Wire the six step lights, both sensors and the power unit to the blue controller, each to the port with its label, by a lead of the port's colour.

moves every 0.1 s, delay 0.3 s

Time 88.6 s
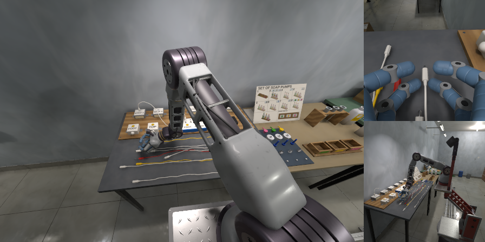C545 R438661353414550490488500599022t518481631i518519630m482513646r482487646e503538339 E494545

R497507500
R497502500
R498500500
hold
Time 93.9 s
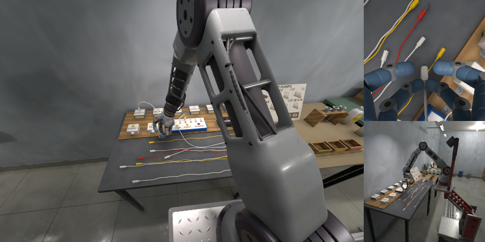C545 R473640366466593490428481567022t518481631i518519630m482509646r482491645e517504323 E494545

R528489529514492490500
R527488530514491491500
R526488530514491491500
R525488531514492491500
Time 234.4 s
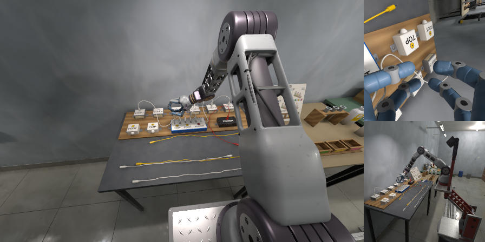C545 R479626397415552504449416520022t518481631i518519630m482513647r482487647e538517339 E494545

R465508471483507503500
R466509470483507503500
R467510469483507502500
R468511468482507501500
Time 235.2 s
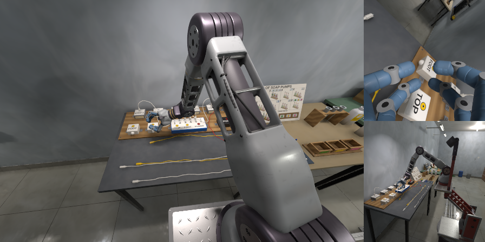C545 R449633371411545497465437569022t518481631i518519630m482513647r482487647e517519336 E494545

R475515464483507498500
R477515463482507498500
R479515463483507498500
R481516462483507497500
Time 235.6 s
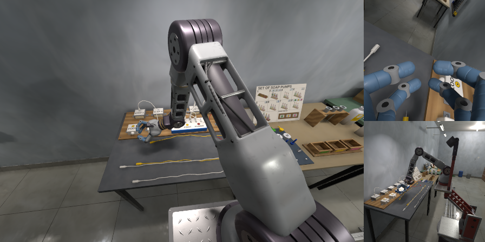C545 R437640355411545495473457586022t518481631i518519630m482513647r482487647e505522332 E494545

R483516461483507496500
R487520464485507496500
R490524468487506496500
R494525479491504498500
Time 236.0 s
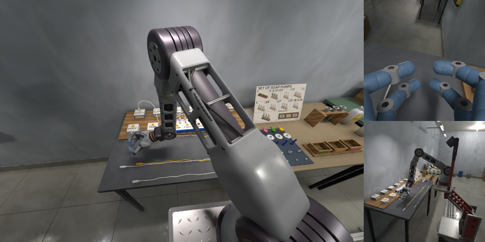C545 R428646339412547492482483597022t518481631i518519630m482513647r482487647e494525327 E494545

R497523490496502499500
R500514497
R500504499
hold
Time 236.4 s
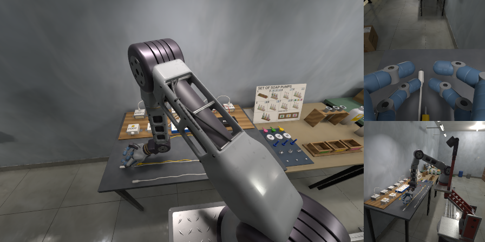C545 R424657327414550491489500599022t518481631i518519630m482513647r482487647e486533325 E494545

hold
R496504499
R492509498499499500500
R491513498
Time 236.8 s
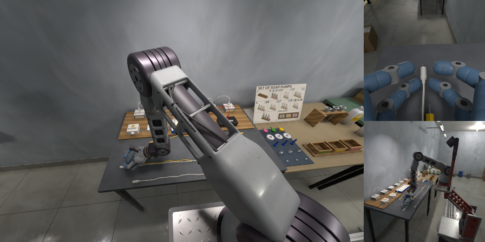C545 R424659327414550491489500599022t518481631i518519630m482513647r482487647e485534326 E494545

R493513499
R496512499
R498509500
R498506500
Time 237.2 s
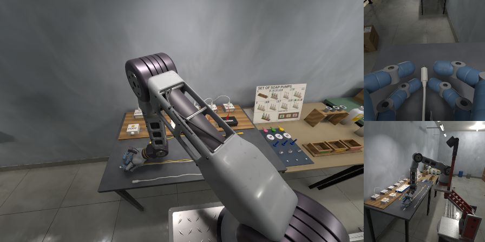C545 R421664326414550490488501599022t518481631i518519630m482513647r482487647e482539325 E494545

R497502499
R498500499
R499500500
hold
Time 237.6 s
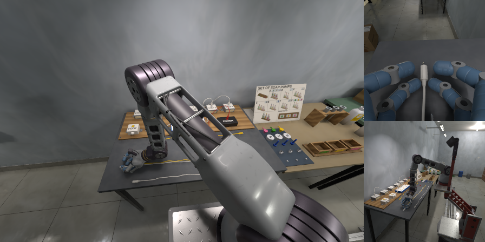C545 R420666326414550490489501599022t518481631i518519630m482513647r482487647e481541326 E494545

hold
Rm500495500r500505500
hold
Rm500494499
Rm500492499r500504500
Rm500491498r500506499
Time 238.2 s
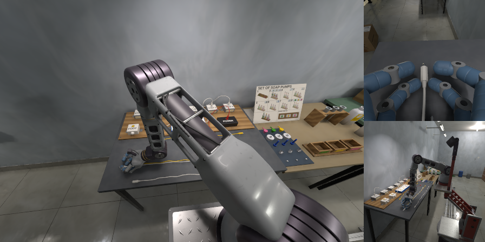C545 R419666326414550490489501599022t518481631i518519630m482511647r482489647e481541325 E494545

Rm500490497r500508498
Rm500490495r500510496
Rm500491494r500512494
Rm500492494r500514493
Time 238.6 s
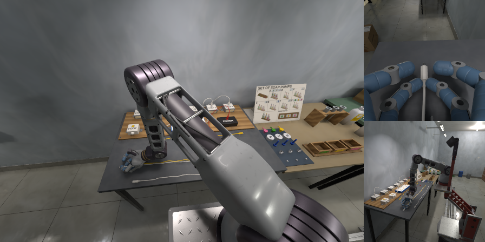C545 R420666326414550490489501599022t518481631i518519630m482508648r482489648e481541326 E494545

Rm500493494r500514492
hold
hold
hold
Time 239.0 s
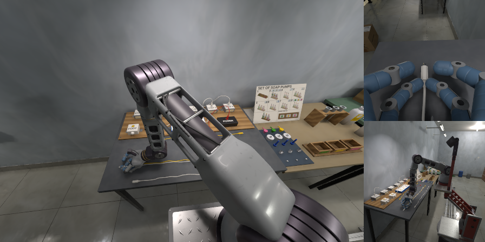C545 R420666326414550490489501599022t518481631i518519630m482509646r482492647e481541326 E494545

hold
Rm500483491r500513492
Rm500482491r500514492
Rm500483491
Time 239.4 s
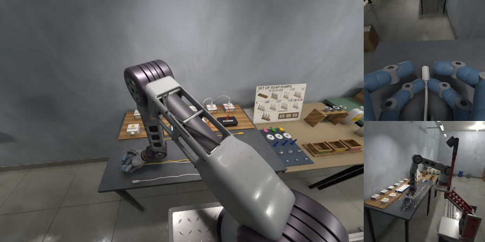C545 R419667326414550490489501599023t518481631i518519630m482511646r482494645e481541325 E494545

Rm500484492r500515492
hold
hold
hold
hold
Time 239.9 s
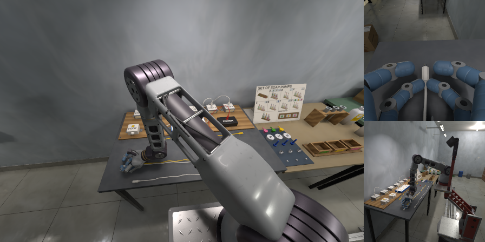C545 R419666326414550490489501599023t518481631i518519630m482510645r482493645e481541325 E494545

hold
R500494500
R500487500
R500479500
R500475500
R500478500
R499484500
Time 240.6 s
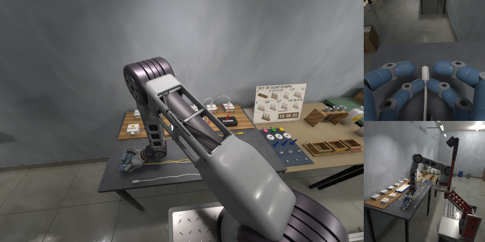C545 R420663326414550490489501599023t518481631i518519630m482510645r482493645e482536324 E494545

R499491500
hold
hold
R503501505503499497500
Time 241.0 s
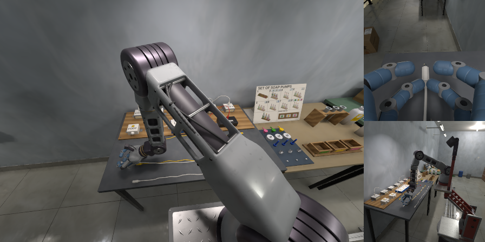C545 R419654326414550490489500599023t518481631i518519630m482510645r482493645e484529322 E494545

R507501510507499493500
R510500515510500490500
R513500518511500487500
R516499521512500486500
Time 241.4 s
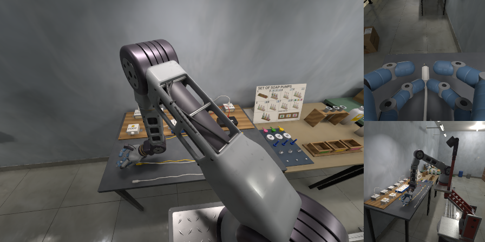C545 R420654327416553491488498599023t518481631i518519630m482510645r482493645e485527321 E494545

R518499521512500486500
R519498522511500485500
R520497523511500485500
R521496524510499485500
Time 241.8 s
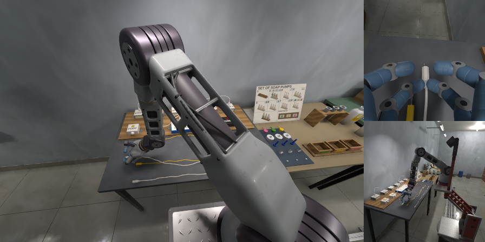C545 R427655336427568501486483598023t518481631i518519630m482510645r482493645e488519319 E494545

R522496524510499484500
R522495526510500484500
R522494526509500484500
R523493527508500483500
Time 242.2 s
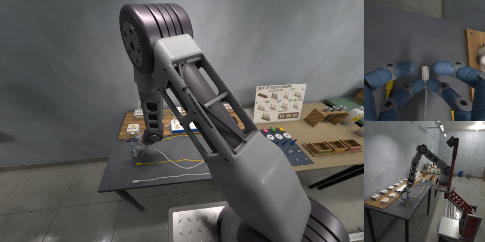C545 R436654346443581512480472594023t518481631i518519630m482510645r482493645e492512316 E494545

R523492526507500483500
R519492525505501486500
R516493521505501488500
R514494520504500489500
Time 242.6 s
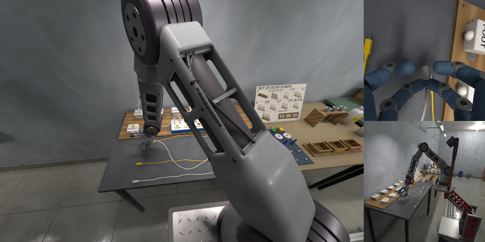C545 R447651358464590523472466590023t518481631i518519630m482510645r482493645e495508314 E494545

R516492523503500488500
R520490530503501485500
R522488534503502483500
R521487537502502482500
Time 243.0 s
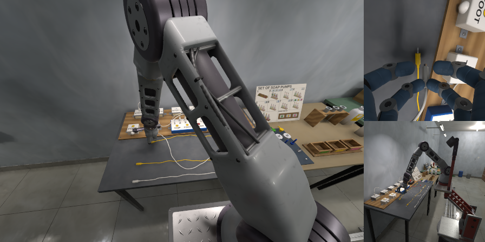C545 R455649368481594530466465587023t518481631i518519630m482510645r482493645e496507314 E494545

R519488540501503482500
R518489542500503482500
R518488542498504482500
R518487539497505483500
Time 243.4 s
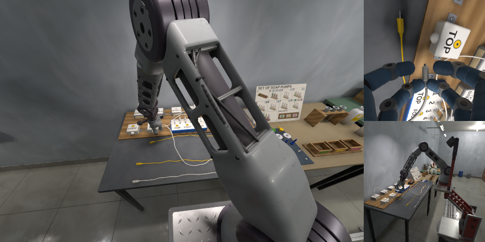C545 R464643383505594533460472587023t518481631i518519630m482510645r482493645e497510318 E494545

R519489534495505484500
R520493529494505485500
R519506522494504488500
R516521514495503492500
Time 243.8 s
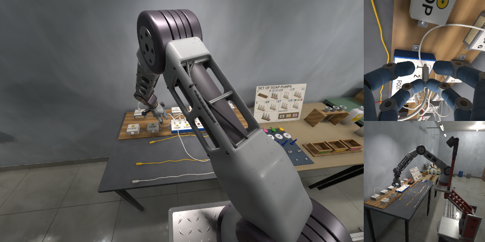C545 R473638400531591528460486591023t518481631i518519630m482510645r482493645e496521326 E494545

R513528508
R509525504
R504516501500500499500
hold
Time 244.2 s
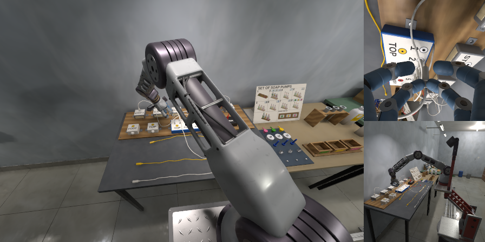C545 R481643408546587518464500593023t518481631i518519630m482510645r482493645e495535333 E494545

hold
R500499500
hold
hold
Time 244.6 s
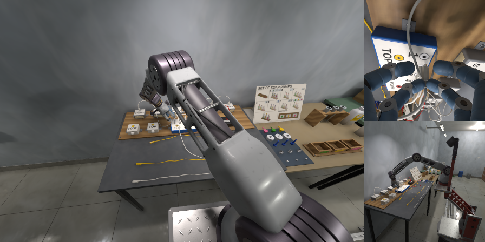C545 R483649409547587517464500593023t518481631i518519630m482510645r482493645e495538334 E494545

R500502499500500501500
R499506499
R499508499499500501500
R499508499
R500506499
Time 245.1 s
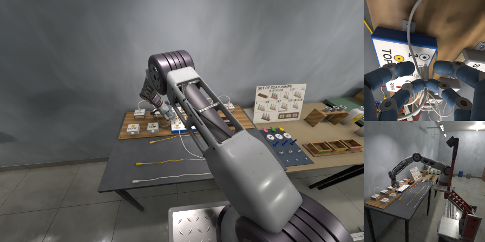C545 R482650409546587518464500593023t518481631i518519630m482510645r482493645e495538335 E494545

R500505500
R500505500
R500506500
R500508500
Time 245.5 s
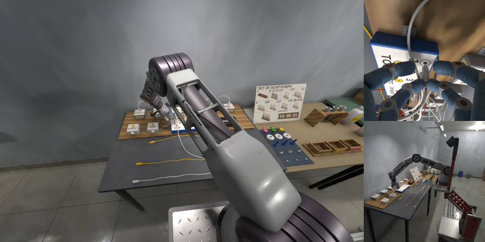C545 R482652408546587517464501593023t518481631i518519630m482510645r482493645e495540335 E494545

R500510500
R500511499
R501513499
R502513500
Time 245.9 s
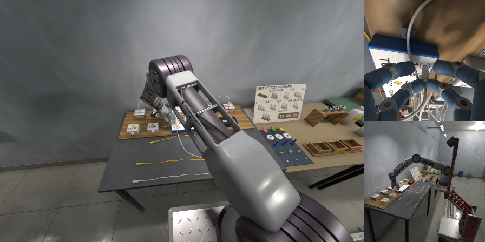C545 R482654409546587517464500593023t518481631i518519630m482510644r482492644e494541336 E494545

R501514499
R501515499
hold
R501508499
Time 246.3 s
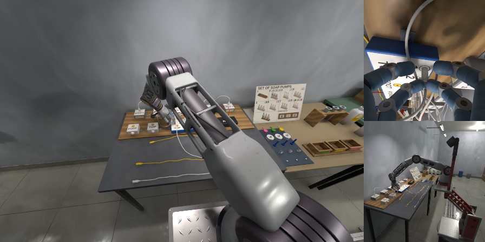C545 R482656409546587518464500593023t518481631i518519630m482509643r482492644e494543336 E494545

R501499499
R501497499
R501498499
R501498500500500501500m500484492
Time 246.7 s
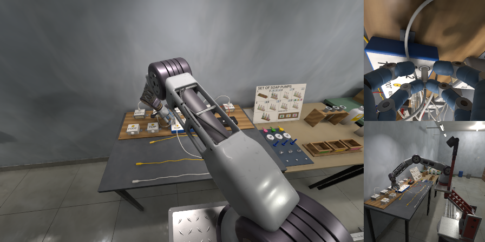C545 R482655408546587517464501593023t518481631i518519630m482510644r482492644e494542336 E494545

hold
hold
hold
hold
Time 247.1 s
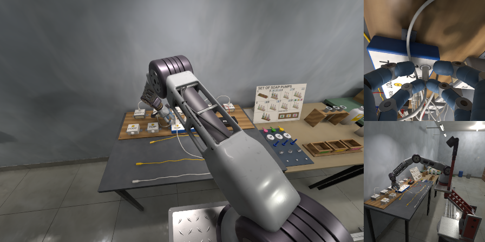C545 R482655408545588517464500593023t518481631i518519630m482510644r482493644e495541336 E494545

Rm500505500r500493500
Rm500508500r500489500
Rm500510499r500490498
Rm500505500r500493500
Rm500499502r500500502
Rm500496502r500503503
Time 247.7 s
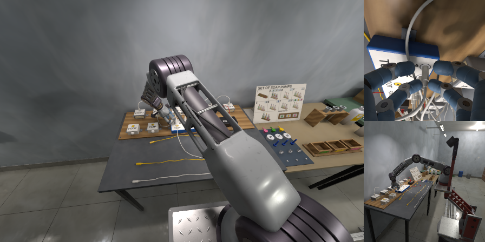C545 R482654408545588517464500593022t518481631i518519630m482516644r482485644e495541336 E494545

Rm500495502
Rr500503501
hold
hold
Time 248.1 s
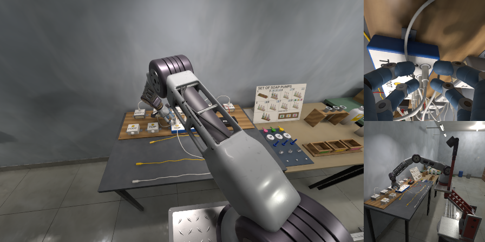C545 R482654408545588517464500593023t518481631i518519630m482515646r482486646e495541336 E494545

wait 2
R495491498
R490481497
R486470496
R486464495
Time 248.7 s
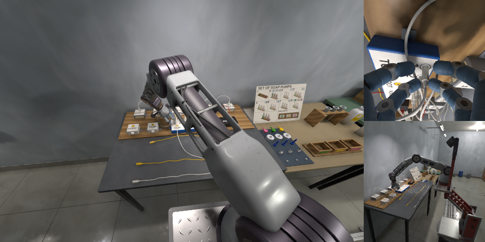C545 R482654408545588517464500593022t518481631i518519630m482513646r482487646e494540335 E494545

R490465496500500499500
R496472497499499499500
R504476494496494497500
R512476490494489495500
